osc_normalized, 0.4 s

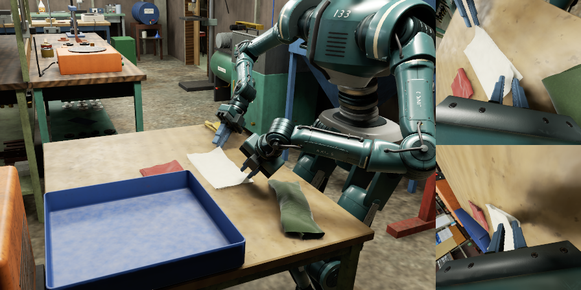R 376 -174 34, 64 35 -69, -67 -20 -72, 17. L 390 69 39, 5 -66 -75, -48 64 -59, 17. Base. Camera 873 958 518, -37 -85 -37, -92 40 2

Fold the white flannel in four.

[-0.098, -0.054, 0.137, 0.000, 0.000, 0.000, 0.69, 0.010, 0.133, 0.155, 0.000, 0.000, 0.000, 0.69, 0.000, 0.000, 0.000]
